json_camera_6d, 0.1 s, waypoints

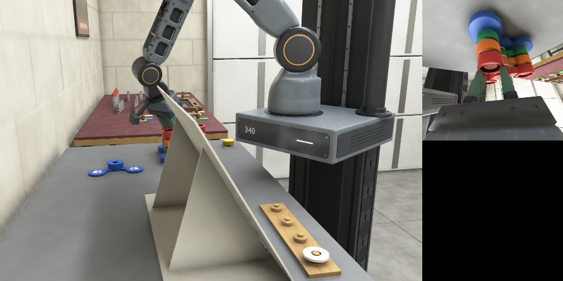R -119 -52 1172, 31 74 60, -79 -15 59, 29. Base. Camera 360, -1 -97 -25
{"arm": {"position": [-0.119, -0.052, 1.172], "rotation": [-0.527, 0.659, -0.536, -0.792, -0.150, 0.592], "gripper": 0.029}, "base": [0.000, 0.000, 0.000]}

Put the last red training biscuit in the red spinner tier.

{"arm": {"position": [-0.116, -0.056, 1.167], "rotation": [-0.525, 0.659, -0.538, -0.793, -0.151, 0.590], "gripper": 0.030}, "base": [0.000, 0.000, 0.000]}
